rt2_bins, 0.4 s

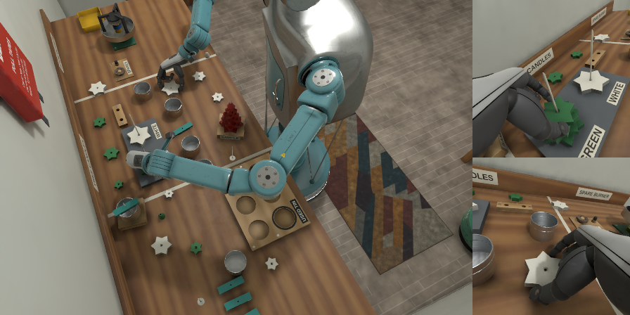R 519 -141 17, 18 41 -89, 92 -40 0, 45, tips 16 6 124, 16 87 125, 7 43 74. L 634 200 71, -14 -43 -89, -95 31 0, 26, tips 15 -18 124, 15 -73 125, 6 -45 63. Base. Camera 471 776 1017, -11 -48 -87, -97 23 0

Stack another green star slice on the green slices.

0 128 128 128 128 128 128 158 128 132 128 128 123 128 128 128 128 128 128 128 128 128 128 181 127 138 129 127 118 129 128 128 128 128 128 128
